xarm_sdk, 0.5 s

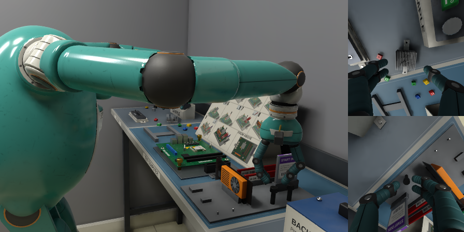R 500 -451 928, 0 0 -100, -76 65 0, 24, tips 0 -21 145, 12 20 147, -12 20 147. L 554 397 928, -1 1 -100, 94 -33 -1, 75, tips 0 47 145, 12 -46 146, -12 -46 147. Base. Camera 45 -966 1223, 35 91 -23, 94 -35 2
right.set_servo_cartesian([499.8, -451.5, 927.7, 179.9, -0.2, -130.5])
right.set_gripper_position(165)
right.move_thumb(0.0, -21.5, 145.5)
right.move_index(11.5, 20.2, 146.7)
right.move_middle(-11.5, 19.9, 146.6)
left.set_servo_cartesian([554.0, 396.6, 928.4, -179.4, -0.4, 70.5])
left.set_gripper_position(508)
left.move_thumb(0.0, 46.7, 145.5)
left.move_index(11.5, -46.0, 146.5)
left.move_middle(-11.5, -45.6, 147.0)
base.move(0.0, 0.0, 0.0)

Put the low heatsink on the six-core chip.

right.set_servo_cartesian([500.0, -451.3, 927.6, 179.9, -0.2, -130.5])
right.set_gripper_position(170)
right.move_thumb(0.0, -22.2, 145.3)
right.move_middle(-11.5, 19.9, 146.4)
left.set_servo_cartesian([552.3, 396.0, 886.2, -179.1, 0.2, 70.5])
left.set_gripper_position(511)
left.move_thumb(0.0, 46.5, 145.4)
left.move_index(11.5, -45.4, 146.9)
left.move_middle(-11.5, -45.5, 146.9)
